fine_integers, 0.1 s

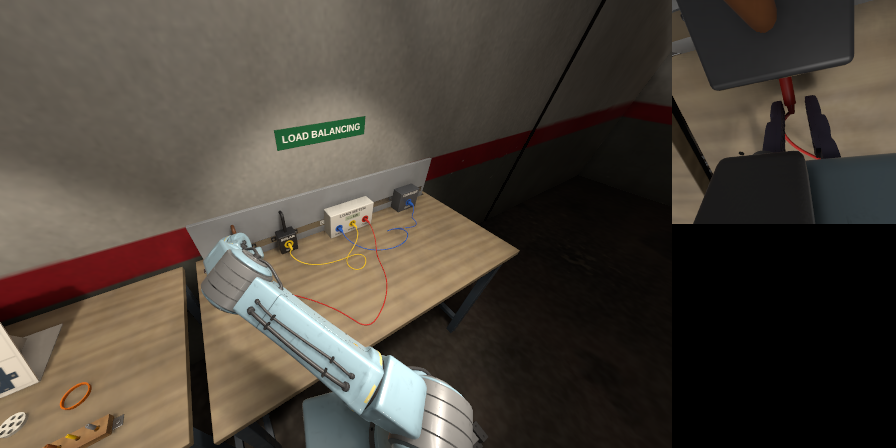R 665 393 58, 42 13 -90, 29 -96 0, 22. Base. Camera 23 166 745, 75 -17 -64, -22 -98 0
66495,39346,5794,-29682,-4356,-6844,2169,0,0,0

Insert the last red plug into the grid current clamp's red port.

65367,38880,5794,-29685,-4347,-6830,2169,3,-9,1
